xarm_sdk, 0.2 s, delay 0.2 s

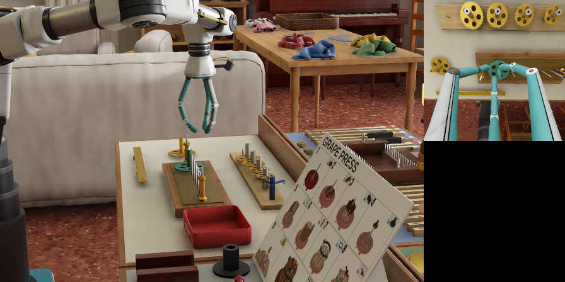R 574 -138 144, 1 0 -100, -61 -80 -1, 26, tips 0 -19 200, 17 9 200, -17 10 199. Camera 84 -1964 616, 26 93 -26, 96 -28 -2
arm.set_servo_cartesian([574.1, -138.3, 144.1, -179.5, -0.7, -37.2])
arm.set_gripper_position(126)
arm.move_thumb(0.0, -19.2, 199.6)
arm.move_index(16.9, 9.3, 199.9)
arm.move_middle(-17.1, 9.7, 199.4)

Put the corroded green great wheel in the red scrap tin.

arm.set_servo_cartesian([534.3, -151.7, 119.2, -180.0, -0.2, -37.3])
arm.set_gripper_position(127)
arm.move_thumb(0.0, -18.9, 199.6)
arm.move_index(16.7, 9.1, 199.8)
arm.move_middle(-17.1, 9.9, 199.3)
